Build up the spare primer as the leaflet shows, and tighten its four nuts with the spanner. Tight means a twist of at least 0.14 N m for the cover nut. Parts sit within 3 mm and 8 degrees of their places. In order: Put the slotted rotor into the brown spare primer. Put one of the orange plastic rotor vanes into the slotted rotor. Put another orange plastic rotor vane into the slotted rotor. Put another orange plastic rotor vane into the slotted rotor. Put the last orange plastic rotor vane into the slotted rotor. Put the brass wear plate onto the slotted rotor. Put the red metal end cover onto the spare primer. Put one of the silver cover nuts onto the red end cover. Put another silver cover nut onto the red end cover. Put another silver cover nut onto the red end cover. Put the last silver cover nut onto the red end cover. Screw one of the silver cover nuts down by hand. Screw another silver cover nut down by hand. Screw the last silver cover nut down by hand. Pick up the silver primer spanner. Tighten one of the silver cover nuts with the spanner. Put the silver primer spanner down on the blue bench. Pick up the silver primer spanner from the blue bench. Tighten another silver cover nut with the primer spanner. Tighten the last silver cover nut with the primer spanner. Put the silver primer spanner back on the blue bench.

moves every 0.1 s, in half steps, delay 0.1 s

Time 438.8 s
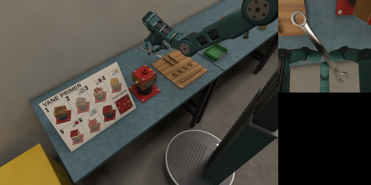C552 R513697485475596509405478476017t500484635i515509636m486508635e556640428

R498494489503462489500
R498494489501464490500
R498494492501464490500
R498494492502464492500
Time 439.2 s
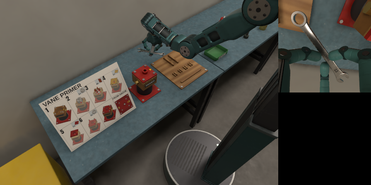C552 R512696483481598504414485451017t500484635i515509636m486508635e555641426

R499496491502464492500
R499496491501464490500
R498496492503464489500
R496496493503462489500
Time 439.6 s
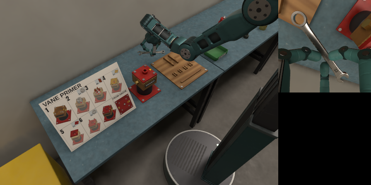C552 R512695481488599501430492429017t500484635i515509636m486508635e555643423

R496496493501462490500
R497496495501464490500
R499498494503464489500
R497498495504464491500
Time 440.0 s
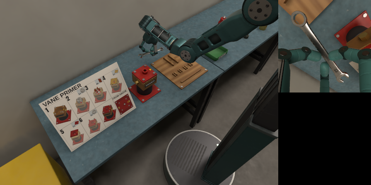C552 R512694480496600500452498412017t500484635i515509636m486508635e555644421

R495496496504464491500
R493496497504464491500
R494496499504464491500
R493496497504464491500
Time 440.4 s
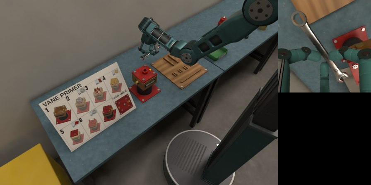C552 R511693479504600503481503402017t500484635i515509636m486508635e556645419

R492498498504464491500
R490498499505464490500
R488496500506464491500
R488496500505468492500
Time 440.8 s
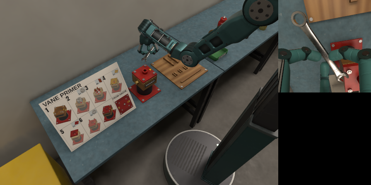C552 R509693479510599507506507400017t500484635i515509636m486508635e557646417

R491498501504476495500
R496500500502484496500
R497500499502492499500
hold
